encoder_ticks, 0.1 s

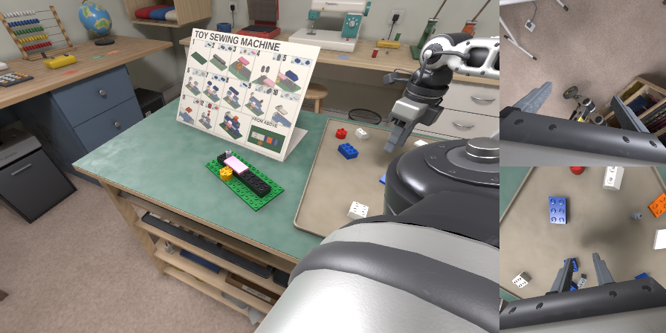R joints 71 127 -83 97 -79 81 -18, 135 -630 83, 0 1 -100, -21 -98 -1, 36. L joints 96 100 -85 113 -87 100 -120, 300 471 123, 0 0 -100, 72 -69 0, 110. Torso joints 327. Base. Head -47 42. Camera 97 -61 406, 51 -54 -67, -73 -68 0
2858,3490,1104,3151,1144,2967,1842,36,3143,3181,1077,3335,1061,3188,682,110,327,0,0,2048,1514,2526

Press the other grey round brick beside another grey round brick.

2862,3404,1100,2972,1139,2979,1693,36,3142,3181,1076,3335,1060,3187,682,110,327,0,0,2048,1514,2526
